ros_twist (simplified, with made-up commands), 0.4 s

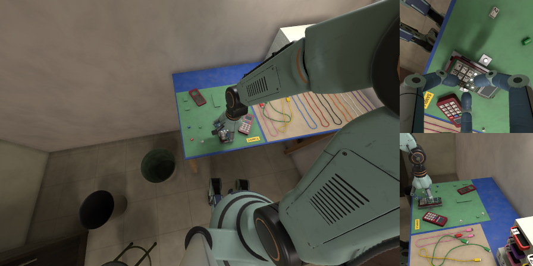R 305 102 46, 0 0 -100, 97 24 0, 28, tips 0 -22 133, 19 11 132, -19 11 132. Base. Camera 35 213 619, 41 2 -91, 5 -100 0

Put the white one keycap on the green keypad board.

twist: {linear: {x: -0.040, y: -0.009, z: 0.017}, angular: {x: 0.00, y: 0.00, z: 0.00}}
gripper: {position: 0.029}
thumb: {thumb_x: 0.000, thumb_y: 0.000, thumb_z: 0.000}
index: {index_x: 0.000, index_y: 0.000, index_z: 0.000}
middle: {middle_x: 0.000, middle_y: 0.000, middle_z: 0.000}
cmd_vel: {linear: {x: 0.000, y: 0.000}, angular: {z: 0.000}}
